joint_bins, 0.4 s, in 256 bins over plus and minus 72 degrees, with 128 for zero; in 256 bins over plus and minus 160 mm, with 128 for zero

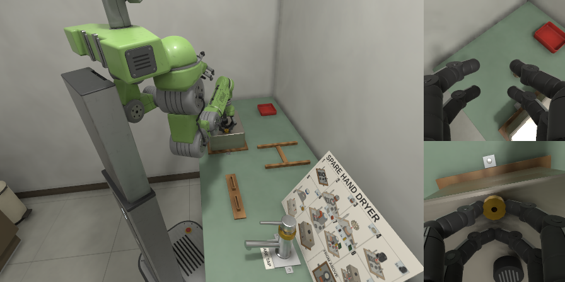R joints -33 -1 70 35 47 -130 -55, 478 59 128, -1 0 -100, -71 71 0, 19, tips 18 -17 146, 18 18 146, -18 5 143, -18 -5 143. L joints 20 -21 95 47 33 -91 110, 624 371 318, 69 14 -71, 20 -98 0, 34, tips 19 25 146, 18 -25 146, -18 -25 146, -18 25 147. Torso joints 775. Base. Camera -230 -743 807, 49 65 -58, 76 -64 -8

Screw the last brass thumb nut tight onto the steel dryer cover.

131 124 135 120 124 135 212 8 128 128 128 128 128 128 128 128 128 128 128 128 128 127 127 129 127 130 127 68 128 128 128 128 128 128 128 128 128 128 128 128 133 128 128 128
